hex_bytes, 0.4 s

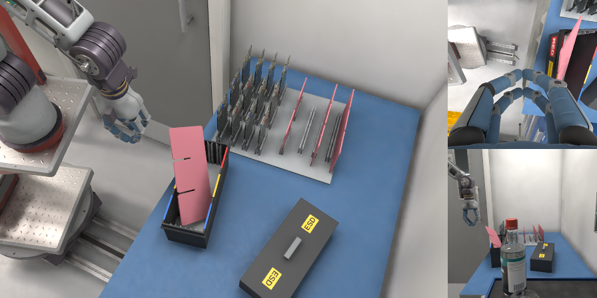R -222 682 491, 1 100 1, 97 -1 -23, 0, tips 18 -6 146, 18 7 146, -18 7 146, -18 -6 145. Base. Camera 916, 0 84 54, 100 0 0

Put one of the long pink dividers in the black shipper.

7BC8D68A56319D37C9F0180077880E80088381780086C81680078881B7FB801800
